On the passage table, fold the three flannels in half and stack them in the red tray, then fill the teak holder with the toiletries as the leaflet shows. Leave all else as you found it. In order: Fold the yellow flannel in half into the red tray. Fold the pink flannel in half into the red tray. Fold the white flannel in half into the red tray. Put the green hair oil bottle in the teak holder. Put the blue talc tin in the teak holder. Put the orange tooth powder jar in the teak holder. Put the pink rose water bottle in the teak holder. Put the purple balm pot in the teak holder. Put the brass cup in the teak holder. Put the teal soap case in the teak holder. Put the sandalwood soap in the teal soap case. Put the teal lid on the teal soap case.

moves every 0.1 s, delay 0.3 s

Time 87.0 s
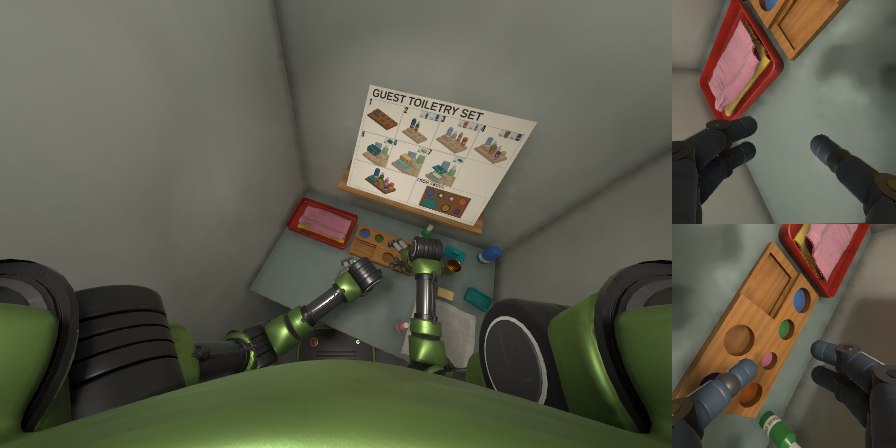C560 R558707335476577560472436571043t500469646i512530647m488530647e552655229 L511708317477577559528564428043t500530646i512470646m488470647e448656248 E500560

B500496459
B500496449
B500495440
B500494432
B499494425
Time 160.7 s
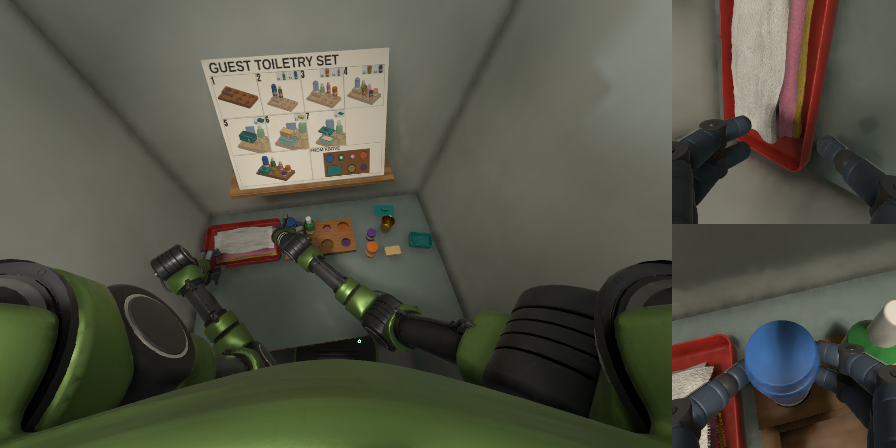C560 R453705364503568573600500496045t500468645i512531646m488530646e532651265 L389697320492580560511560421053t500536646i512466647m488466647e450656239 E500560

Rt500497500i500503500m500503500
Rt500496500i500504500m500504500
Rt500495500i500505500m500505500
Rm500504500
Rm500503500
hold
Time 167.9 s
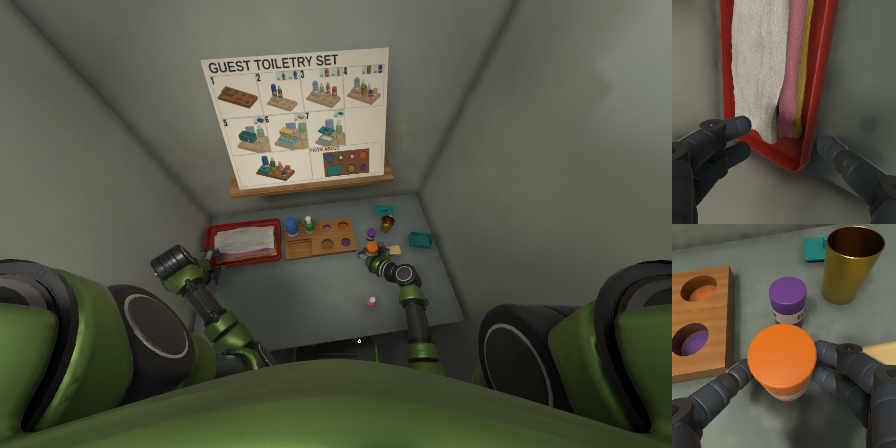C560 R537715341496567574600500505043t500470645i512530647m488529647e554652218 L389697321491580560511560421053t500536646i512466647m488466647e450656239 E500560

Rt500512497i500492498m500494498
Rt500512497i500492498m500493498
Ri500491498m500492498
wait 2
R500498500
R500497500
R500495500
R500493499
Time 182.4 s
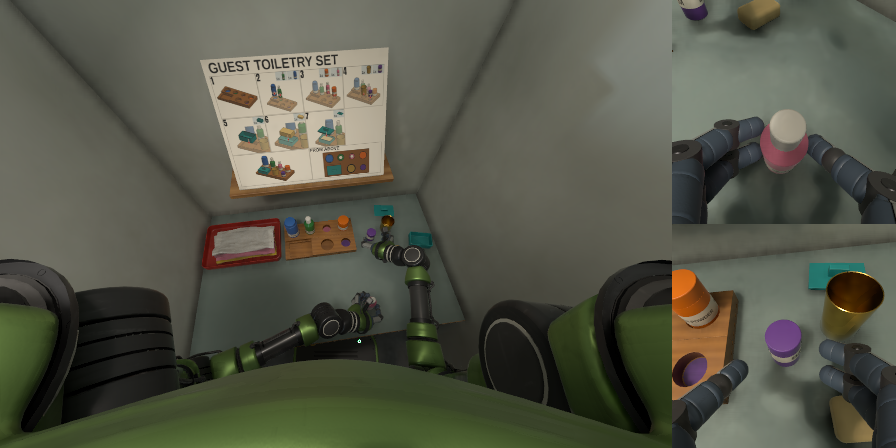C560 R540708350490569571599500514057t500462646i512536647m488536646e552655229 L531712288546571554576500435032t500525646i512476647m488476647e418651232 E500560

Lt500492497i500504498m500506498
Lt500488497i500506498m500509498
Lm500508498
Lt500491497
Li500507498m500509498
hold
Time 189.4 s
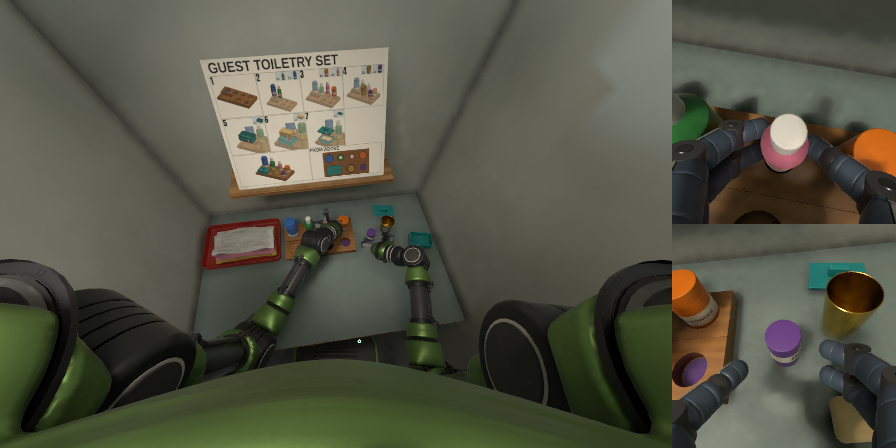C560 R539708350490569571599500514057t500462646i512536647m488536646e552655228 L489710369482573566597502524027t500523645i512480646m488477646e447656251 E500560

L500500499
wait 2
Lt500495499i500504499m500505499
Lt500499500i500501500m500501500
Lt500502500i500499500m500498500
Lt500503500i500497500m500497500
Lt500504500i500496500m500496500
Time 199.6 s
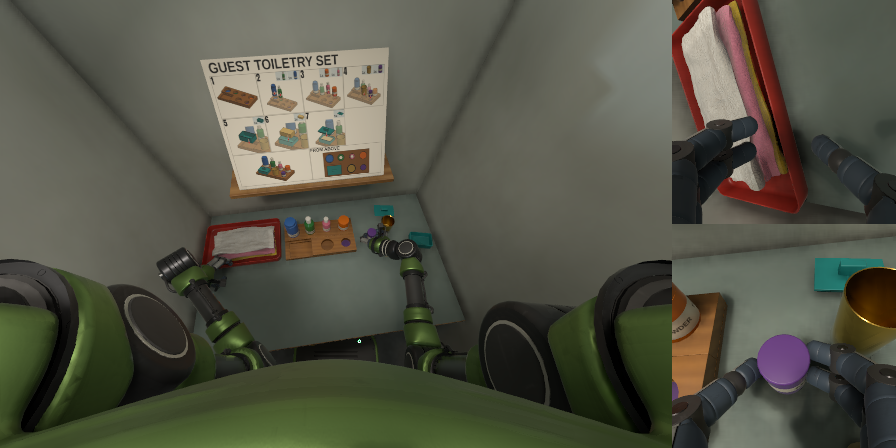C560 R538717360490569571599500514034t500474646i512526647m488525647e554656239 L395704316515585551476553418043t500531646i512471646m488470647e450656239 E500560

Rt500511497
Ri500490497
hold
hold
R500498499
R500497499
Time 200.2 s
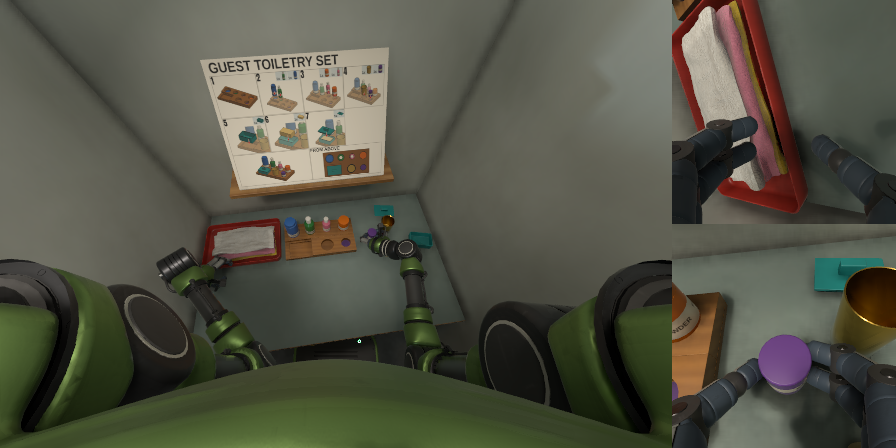C560 R538717360490569571599500514032t500476645i512526647m488525646e554656239 L395704315515585551476553419043t500531646i512471646m488470647e450656239 E500560

R500495499
R500493499
R499491499
R497489498500501499500
R491484496
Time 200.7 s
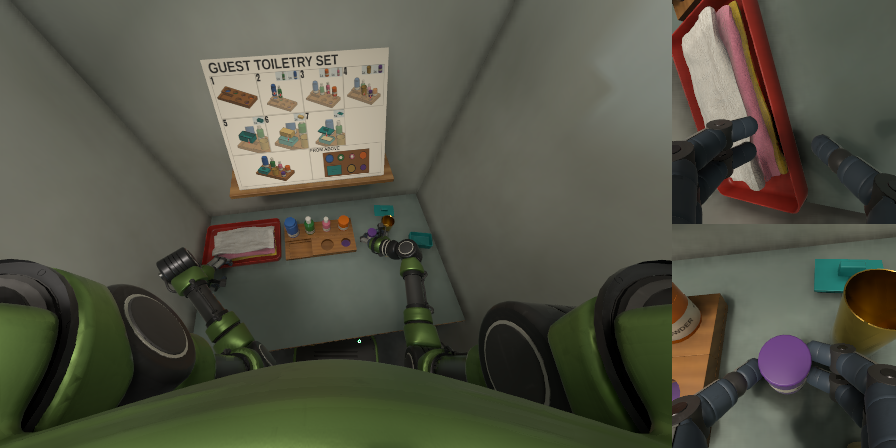C560 R538716360490569571599500514032t500476645i512525647m488525646e554656239 L395704315515585551476553419043t500531646i512471646m488470647e450656239 E500560

R484481494499501499500
R478483492499501499500
R474490491
R471496490500501500500
R469499489
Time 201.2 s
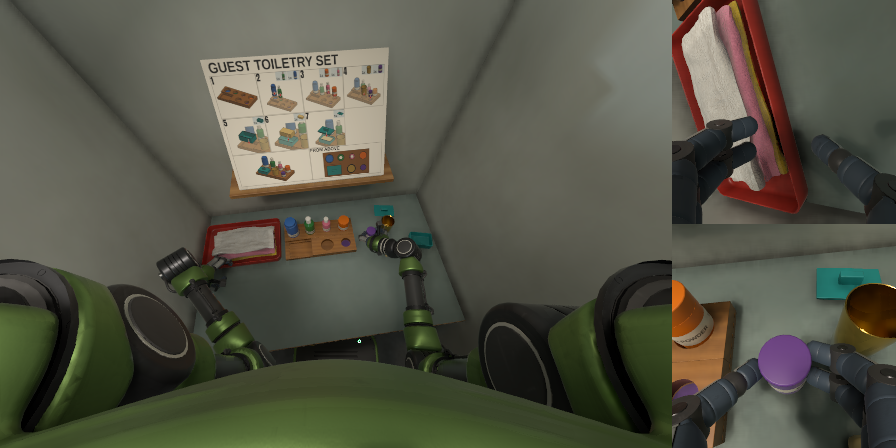C560 R536711359491570571599499513032t500476645i512525647m488525646e554656236 L395704315515585551476553418043t500531646i512471646m488470647e450656239 E500560

R467500489500501501500
R466501488
R467501489500501500500
R471500490
R477500493
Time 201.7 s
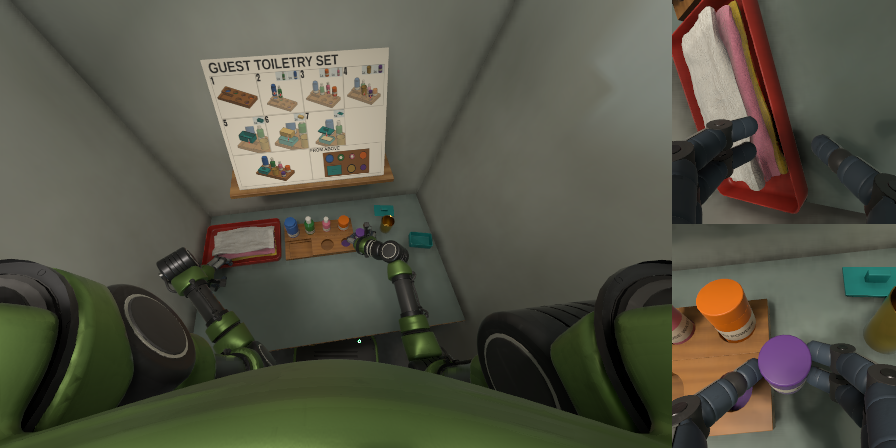C560 R523709355493570571599499511032t500476645i512525647m488525646e556655233 L395704316515585551476553418043t500531646i512471646m488470647e450656239 E500560

R484500495
R491500497
R496499498500500501500
hold
R501499499
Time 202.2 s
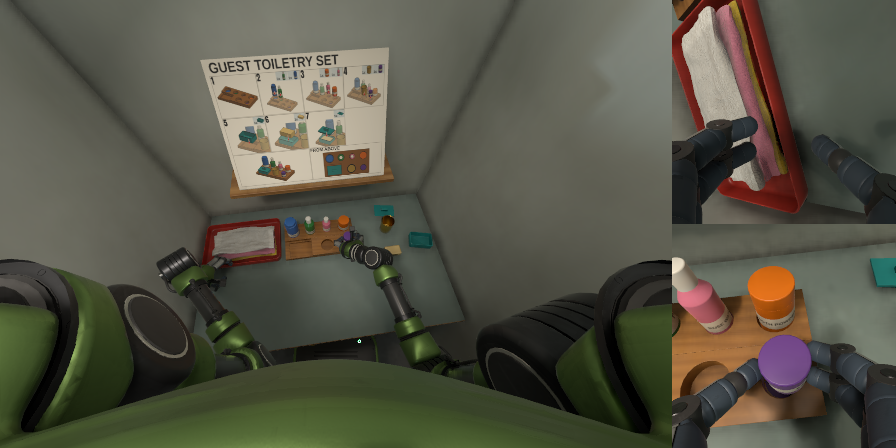C560 R511709352494570571599499510032t500476645i512525647m488525646e558655233 L395704316515585551476553418043t500531646i512471646m488470647e450656239 E500560

hold
hold
R500501499
R500502499
R500503499
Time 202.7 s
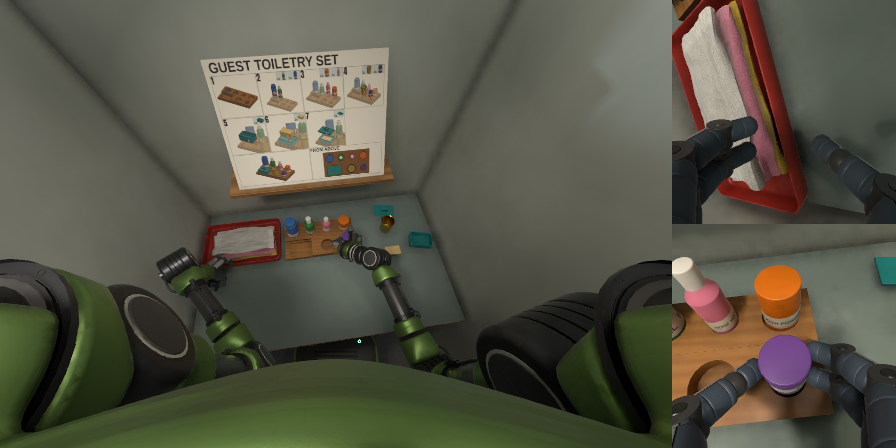C560 R510709351493570571599499510032t500476645i512525647m488525646e559655233 L395704316515585551476553418043t500531646i512471646m488470647e450656239 E500560

R500504499501500499500
R500504499
R500504499
R501504499
R501504499
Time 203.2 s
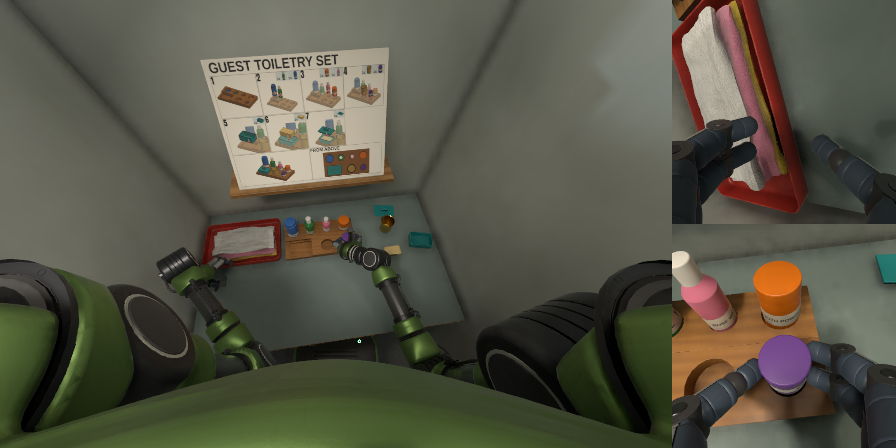C560 R510711351493570571599499510032t500476645i512525647m488525646e559655233 L395704316515585551476553418043t500531646i512471646m488470647e450656239 E500560

R501503499
R500502499
hold
hold
hold
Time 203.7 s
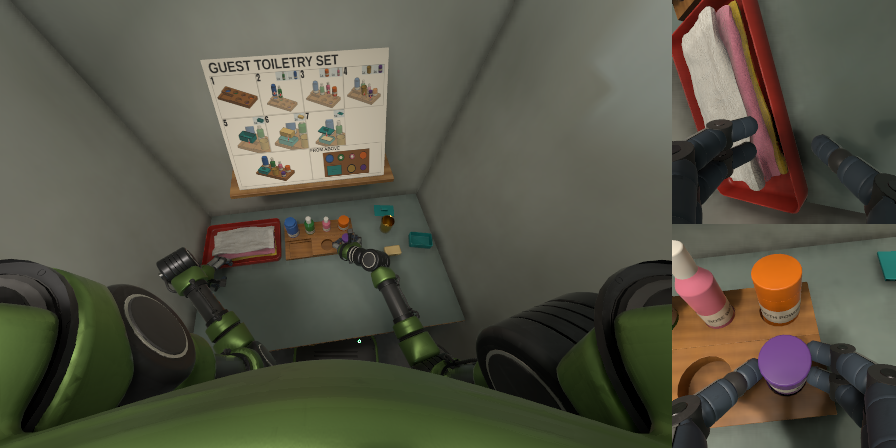C560 R510712351494570571599498510032t500476645i512525647m488525646e558655233 L395704316515585551476553418043t500531646i512471646m488470647e450656239 E500560

R501500499
R501501499
R501502499
R500503499
R500504499
R500504499
R501503499
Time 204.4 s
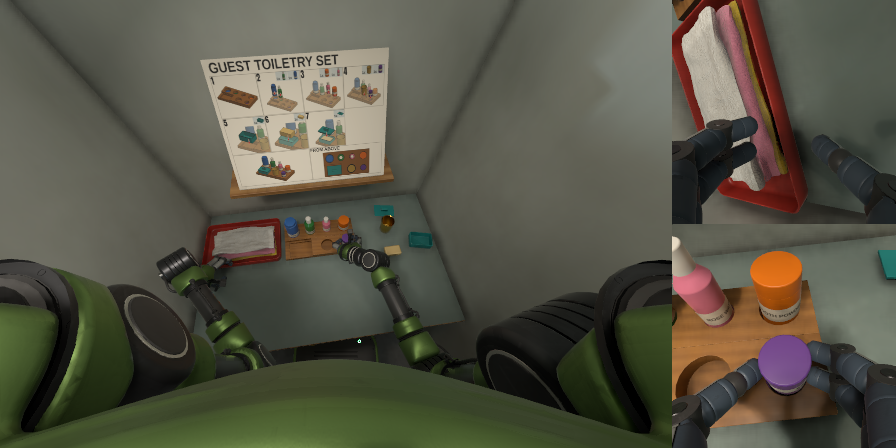C560 R510713351494570571599498510032t500476645i512525647m488525646e558655233 L395704316515585551476553418043t500531646i512471646m488470647e450656239 E500560

R501502499
hold
hold
Rt500507498i500492498m500493498
R500501499t500502499i500497499m500498499 L501500499
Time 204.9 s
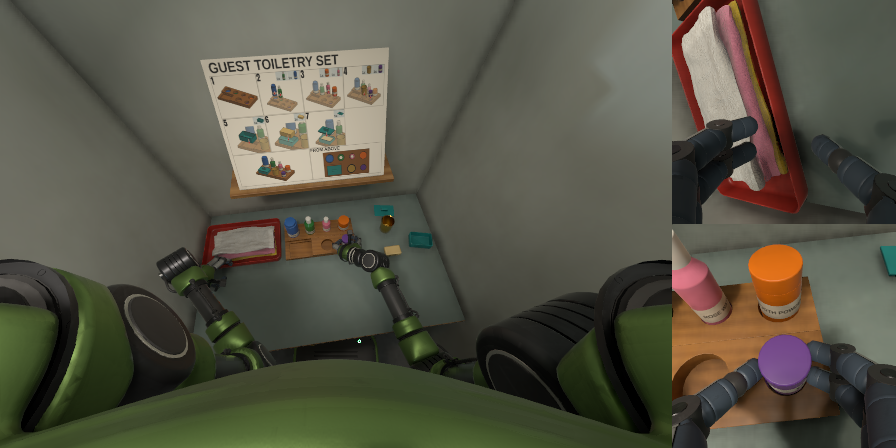C560 R510715351494570571599499510032t500476645i512525647m488525646e558655234 L395704316515585551476553418043t500531646i512471646m488470647e450656239 E500560

Rt500499500i500501500m500501500
Rt500498500i500502500m500502500
Rt500497500i500503500m500503500
Rt500496500i500504500m500505500
Rt500493500i500506500m500506500
Ri500504500
hold
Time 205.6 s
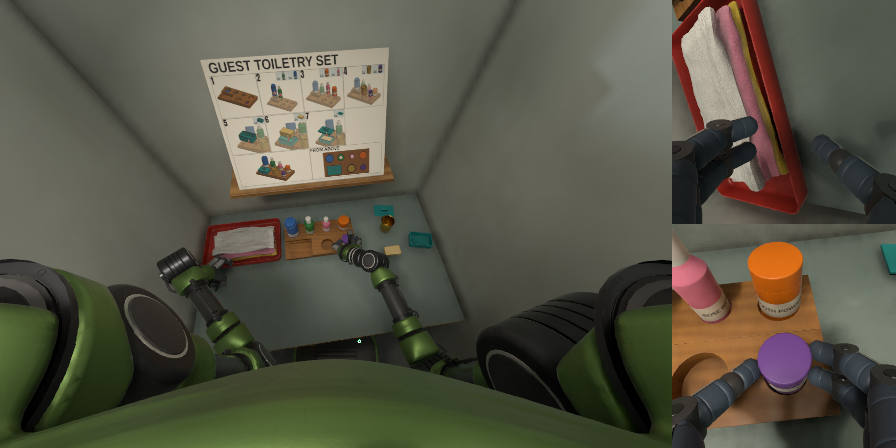C560 R510715351494570571599498510038t500473645i512528647m488527646e558655234 L396705316515585551476553418043t500531646i512471646m488470647e450656239 E500560

hold
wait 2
R501495495t500499500i500501500m500501500
R502491490
R502485484
R502481481i500501500m500501500
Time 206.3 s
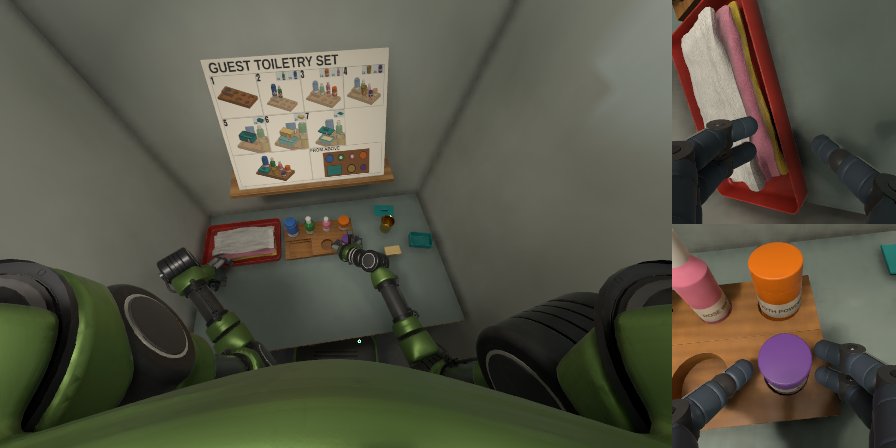C560 R510715351494570571599498510049t500466645i512533647m488532646e558655234 L396705315515585551476553418043t500531646i512471646m488470647e450656239 E500560

R502479481
R503480484t500497500i500503500m500503500
R509484492
R518487500500499501500t500496500i500504500m500504500
R533490507500498501500t500496500i500504500m500504500
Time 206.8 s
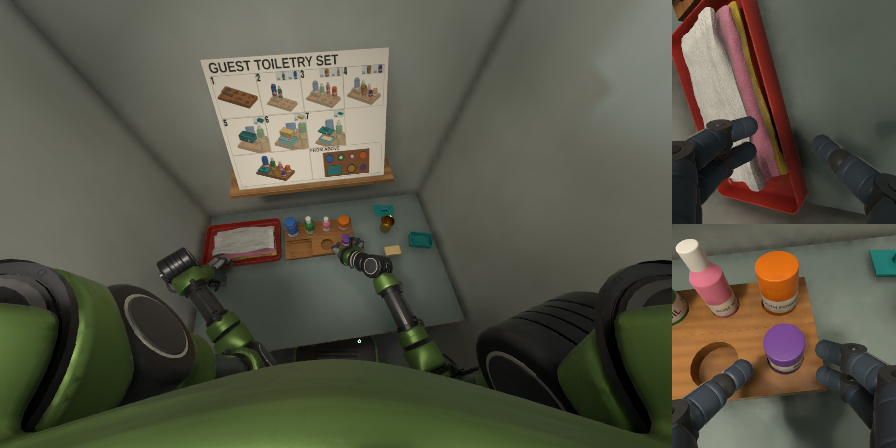C560 R511708345494570571599498510051t500466645i512534647m488533646e561654228 L396705316515585551476553419043t500531646i512471646m488470647e450656239 E500560

R545491512500496501500t500496500i500504500m500504500
R553492514500496500500t500496500i500504500m500505500
R555493516501496500500t500496500i500504500
R552496516501497500500i500504500m500504500
R549499516t500496500i500504500m500504500
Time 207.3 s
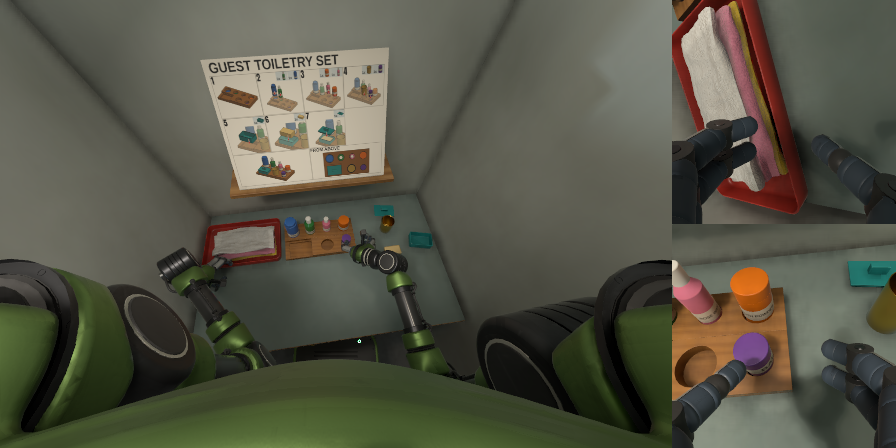C560 R523703346491570571599500514061t500460645i512539647m488539646e558654224 L396705316515585551476553419043t500531646i512471646m488470647e450656239 E500560

R546501518500498500500
R545501519500498500500t500497500i500503500m500503500
R543501519500498500500
R539501517t500497500i500503500m500503500
R530501514500499500500
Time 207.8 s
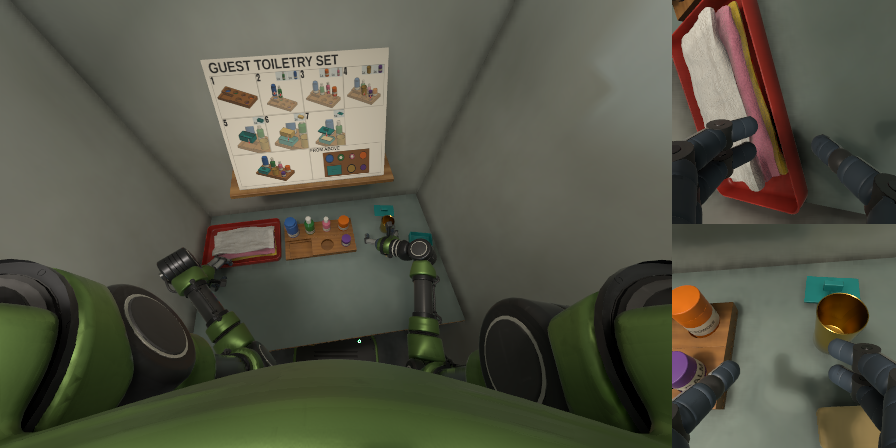C560 R544702354487569571598500518072t500455645i512544647m488544646e552655232 L396705316515585551476553419043t500531646i512471646m488470647e450656239 E500560

R521501510
R512500505
hold
hold
hold
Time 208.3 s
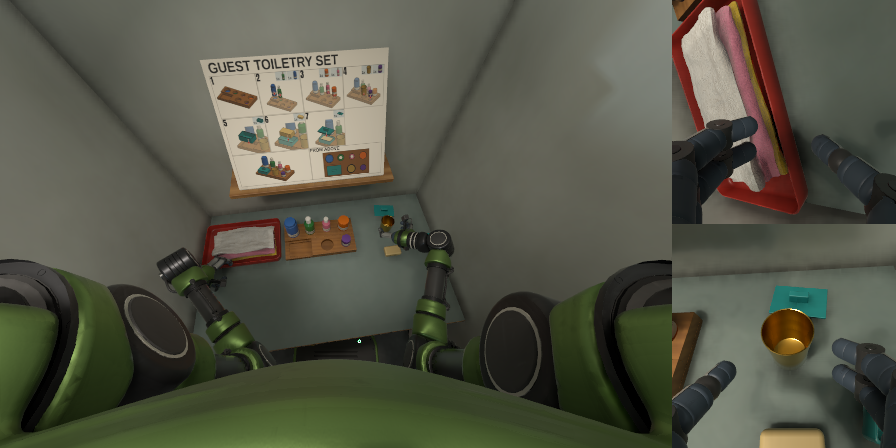C560 R558703360485569571598501520078t500452645i512547647m488547646e554656243 L395705315515585551476553418043t500531646i512471646m488470647e450656239 E500560

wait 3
R499500500 L500499499
hold
hold
R500499499
hold
hold
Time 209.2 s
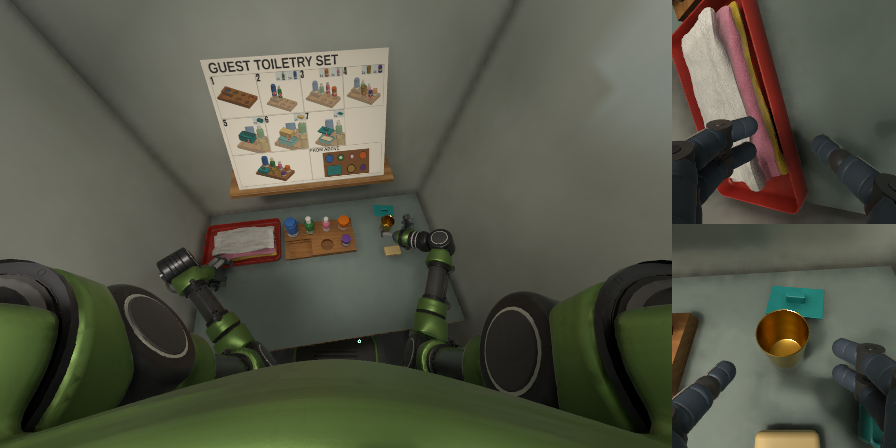C560 R559703361485569571598500520078t500452645i512547647m488547646e554656244 L395704315515585551476553419043t500531646i512471646m488470647e450656239 E500560

R500501500t500501500m500499500
R500503502i500499500
R499506506
R498508508t500501500
R497510511m500499500
R497512512t500501500
R497513513i500499500
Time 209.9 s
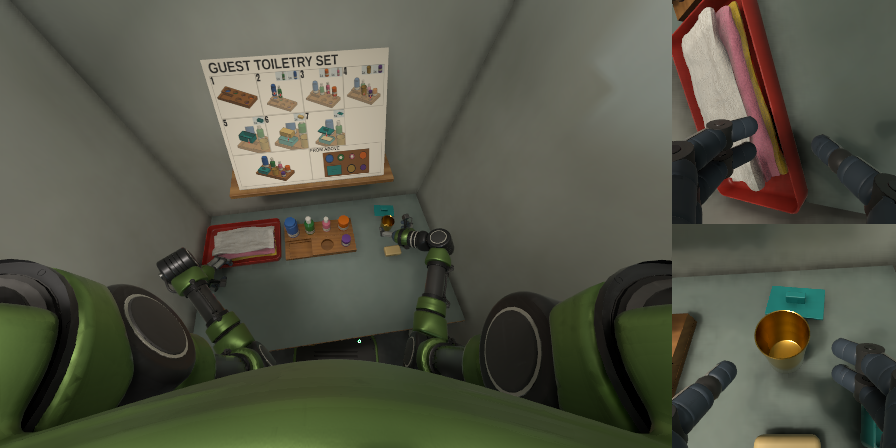C560 R559705362485569571598500520077t500452645i512546647m488546646e555656245 L395704315515585551476553419043t500531646i512471646m488470647e450656239 E500560

R497513513t500501500
R497512512i500498500m500499500
R498511511i500499500
R498508508t500505500i500497500m500496500
R499505506t500501500i500499500m500499500
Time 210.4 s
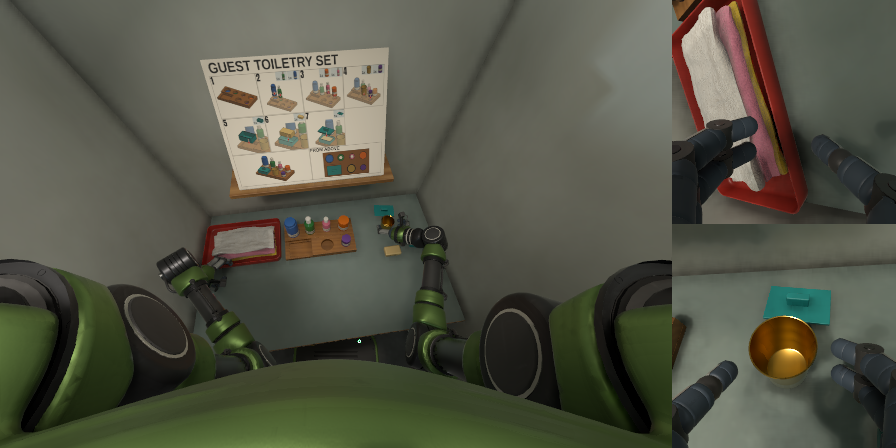C560 R557710368485569571598500520075t500453645i512546647m488546646e556656250 L395704315515585551476553419043t500531646i512471646m488470647e450656239 E500560

Rm500499500
R500501500
hold
hold
Rt500505500i500495500m500495500
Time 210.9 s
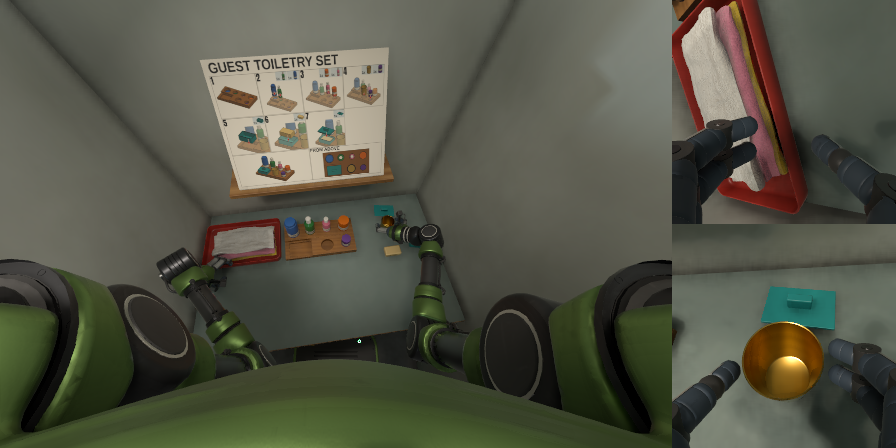C560 R556713371485569571598500520071t500456645i512544647m488544646e558655254 L395704315515585551476553418043t500531646i512471646m488470647e450656238 E500560

hold
Rt500505500i500495500m500495500
Rt500505500i500495500m500495500
Rt500505500i500495500m500495500
Rt500505500i500495500m500495500
Rt500505500i500495500m500495500
Rt500505500i500495500m500495500
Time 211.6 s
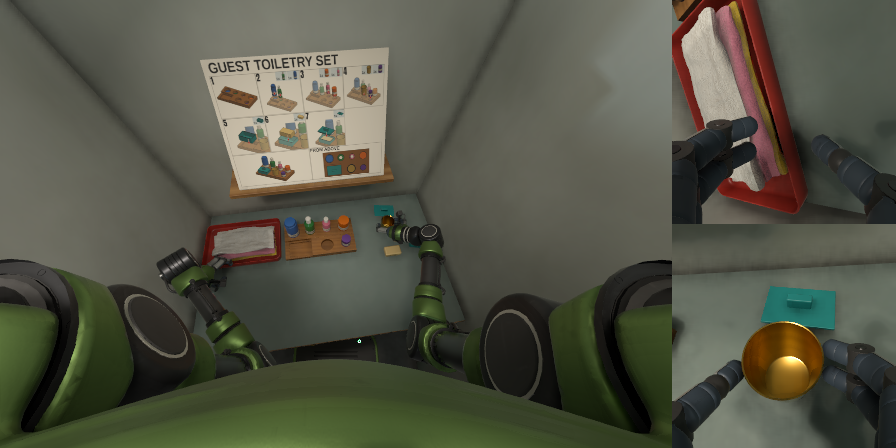C560 R557713371485569571598500520060t500461645i512538647m488538646e558655254 L395704315515585551476553418043t500531646i512471646m488470647e450656239 E500560

Rt500499500i500499500m500495500
Rt500501500i500499500m500499500
Rt500505499i500496499m500497499
Rt500511498i500493498m500495499
Rt500513498i500491499m500493499
Ri500491499
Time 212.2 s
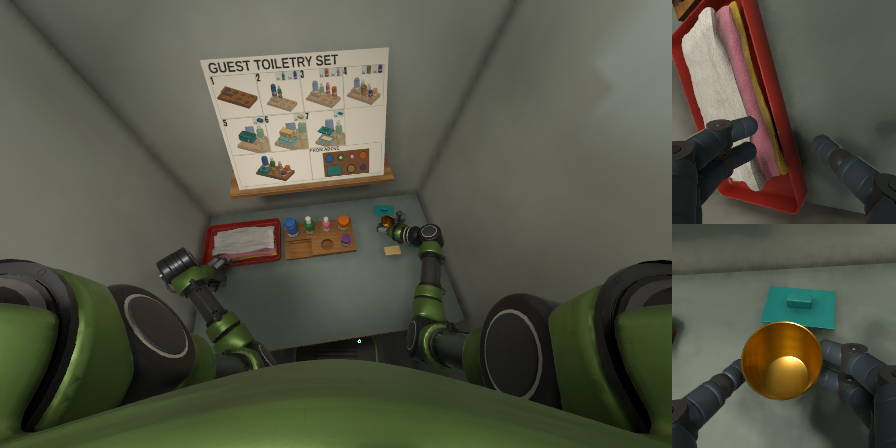C560 R557713371485569571598500520050t500465645i512534647m488532646e558655254 L395704315515585551476553419043t500531646i512471646m488470647e450656239 E500560

Rm500492499
Rt500510498i500489498
Rm500491498
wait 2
R500498499
R500497499
R500495499
R500494499
R500492499
R499490498
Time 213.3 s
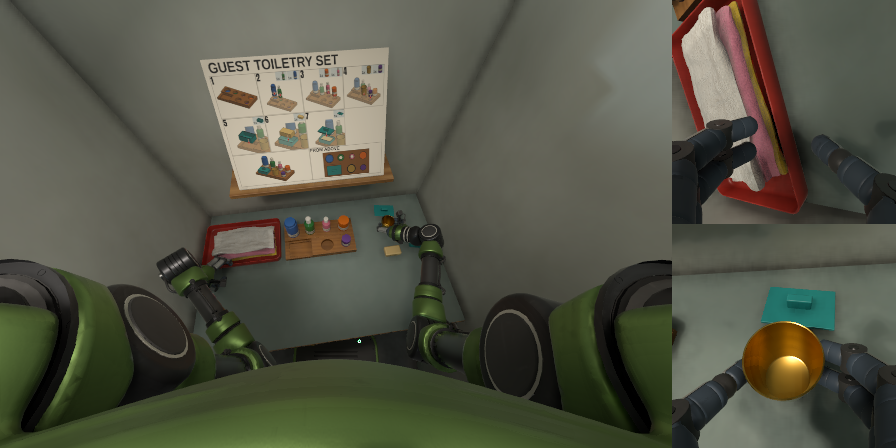C560 R556713371485569571598500520049t500467645i512534647m488532646e558655254 L395704315515585551476553418043t500531646i512471646m488470647e450656238 E500560

R494486496
R488482492500501500500
R480478487500502500500
R473475484500503500500
R467475481500503500500
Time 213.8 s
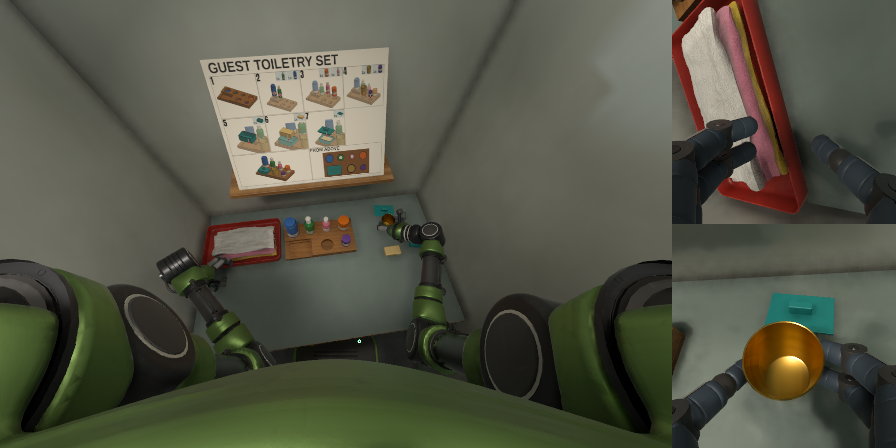C560 R555709370485569571598500520049t500467645i512534647m488532646e557656253 L395704315515585551476553418043t500531646i512471646m488470647e450656238 E500560

R465477481500503500500
R464482481500503500500
R464487482500503500500
R462491482500503501500
R461492482500504501500
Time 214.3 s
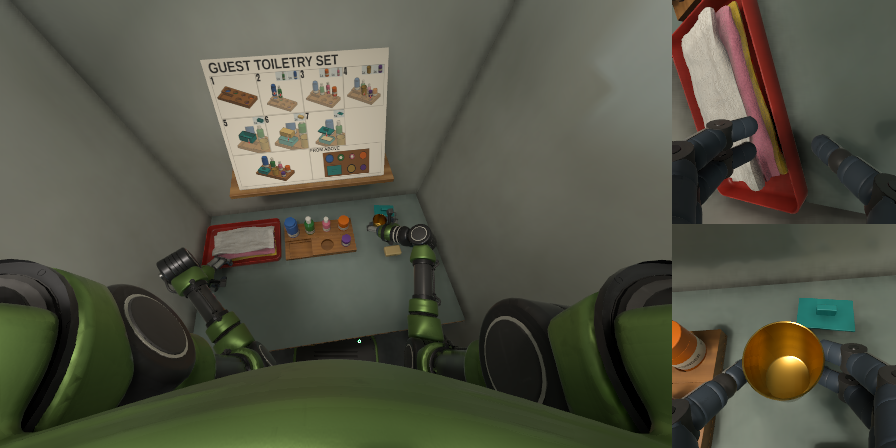C560 R543699364489570571599500516049t500467645i512534647m488532646e554656243 L396704315515585551476553419043t500531646i512471646m488470647e450656239 E500560

R459493482501504501500
R458494482501504500500
R458496483501503500500
R458496486500503500500
R458498488500503501500
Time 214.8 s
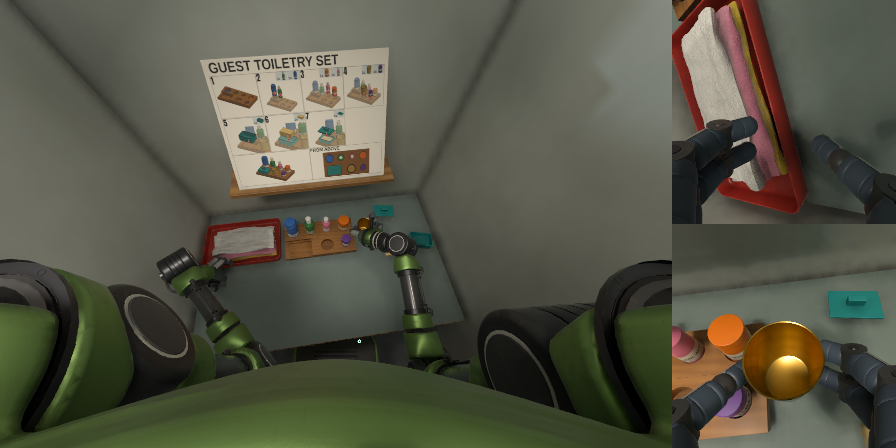C560 R526696356493570571600500510049t500467645i512534647m488532646e555655233 L396705315515585551476553418043t500531646i512471646m488470647e450656239 E500560

R458499490500503501500
R458502491500503501500
R459503492500503500500
R463505493
R469506494500502500500
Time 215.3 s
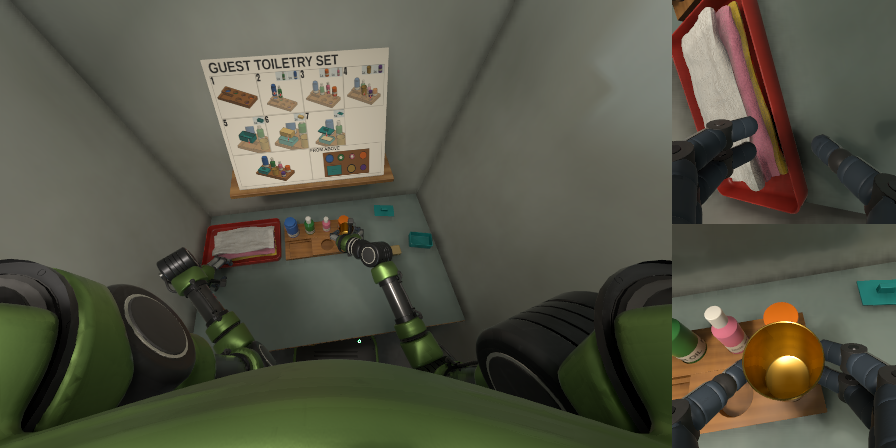C560 R508695351497570572600500504049t500467645i512534647m488532646e559655232 L396705315515585551476553418043t500531646i512471646m488470647e450656239 E500560

R478509495
R484513496
R489517497
R491519497
R494517498
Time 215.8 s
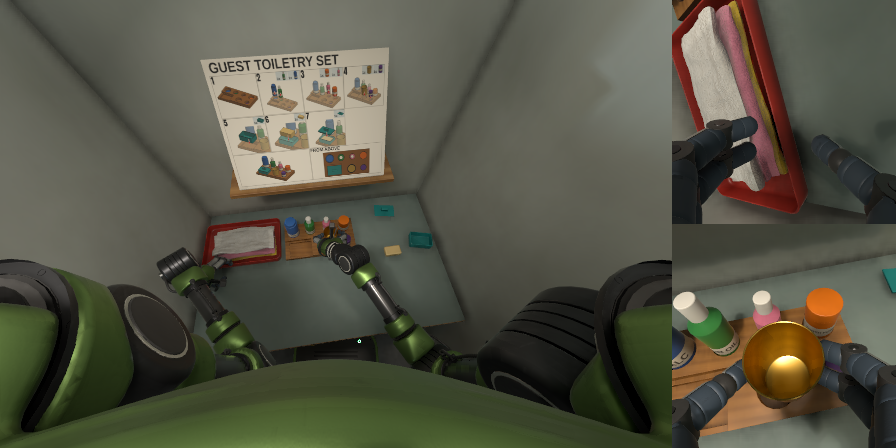C560 R494698349499570572600500501049t500467645i512534647m488532646e560656237 L396705315515585551476553418043t500531646i512471646m488470647e450656239 E500560

R496514498
hold
R500503499
hold
hold
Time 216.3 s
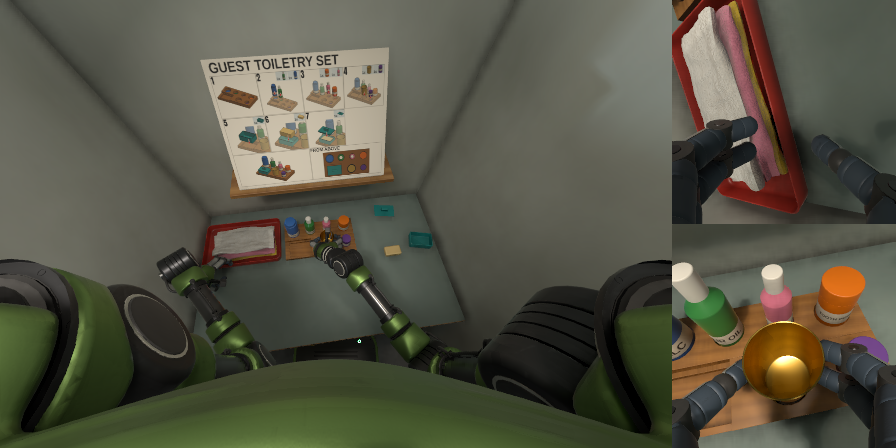C560 R491705348499570572600500501049t500467645i512534647m488532646e559656239 L396705315515585551476553418043t500531646i512471646m488470647e450656239 E500560

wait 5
R501500499501500500500
R500501498
R500503498
R500504498
R500504499501500501500
R500504499
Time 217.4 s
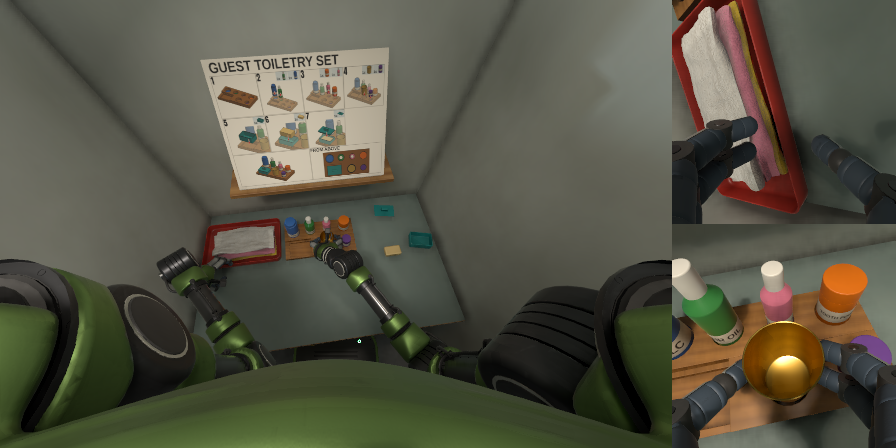C560 R490706349499569572600500501049t500467645i512534647m488532646e559656239 L396705315515585551476553418043t500531646i512471646m488470647e450656239 E500560

R501503499
R501503499
R501503499
hold
hold
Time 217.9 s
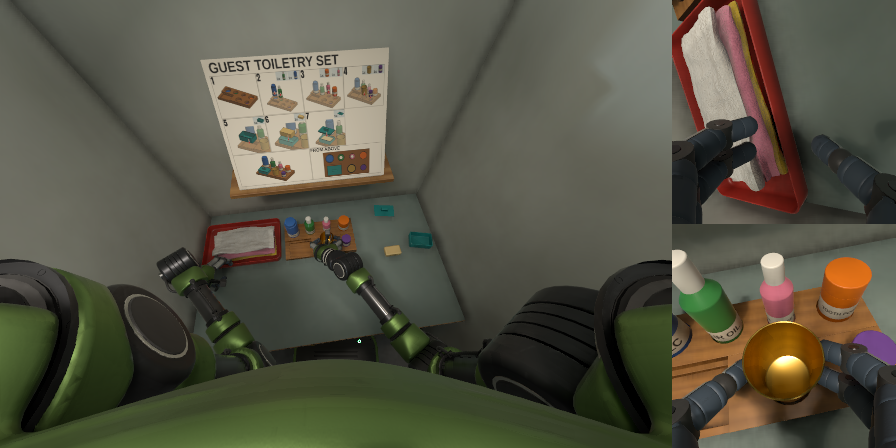C560 R490708348499569573600501501049t500467645i512534647m488532646e559656239 L396705315515585551476553418043t500531646i512471646m488470647e450656239 E500560

hold
R500500499
R500501499
R500502499
R501503499
R501504499
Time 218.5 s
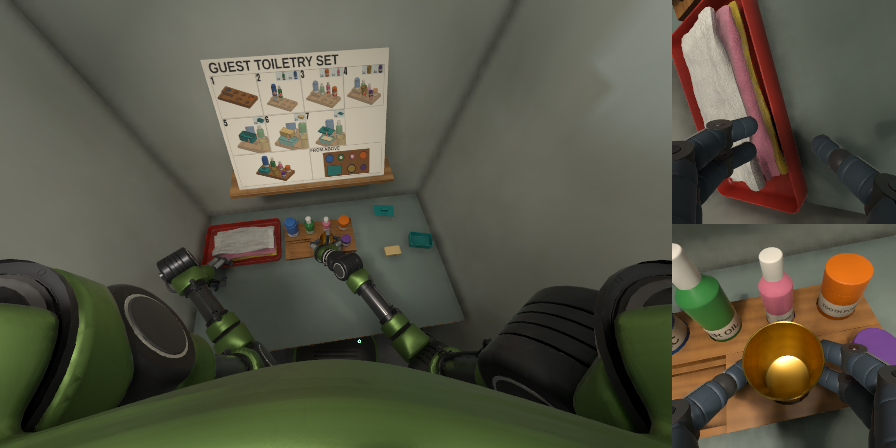C560 R490709348499569573600501501049t500467645i512534647m488532646e559656239 L396705315515585551476553418043t500531646i512471646m488470647e450656239 E500560

R501504499
R500504499
hold
hold
hold
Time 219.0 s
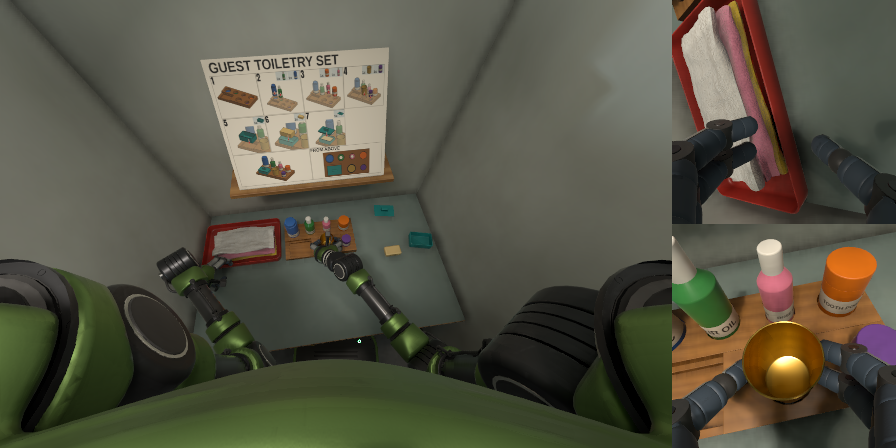C560 R490711348499569573600501501049t500467645i512534647m488532646e558656239 L396705315515585551476553418043t500531646i512471646m488470647e450656239 E500560

R501501499t500508499i500493499m500494499
Rt500503500i500497500m500498500
Rt500499500i500501500m500501500
Rt500498500i500502500m500502500
Rt500497500i500503500m500503500
Rt500496500i500504500m500504500
Rt500495500i500504500m500506500
hold
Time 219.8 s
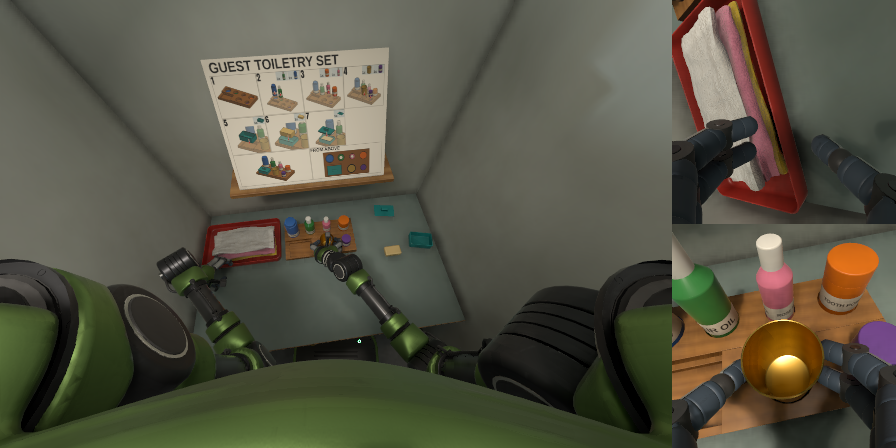C560 R490712348499569573600501501053t500464645i512535647m488534646e558656240 L396705315515585551476553419043t500531646i512471646m488470647e450656239 E500560

Ri500502500
hold
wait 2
R500496496
R500492493
R501487489
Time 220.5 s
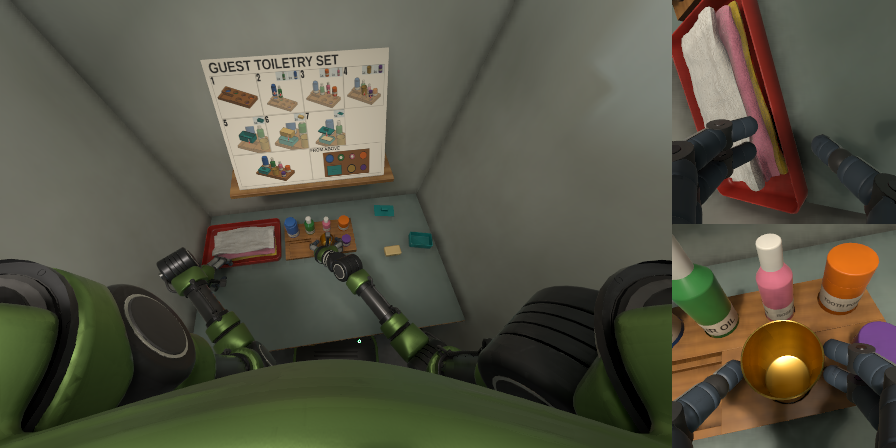C560 R490712348499569573600501501063t500459645i512540647m488540646e558656240 L396705315515585551476553418043t500531646i512471646m488470647e450656239 E500560

R501484486
R501481483
R501481481
R501483483
R502488485500500499500t500499500i500501500m500501500
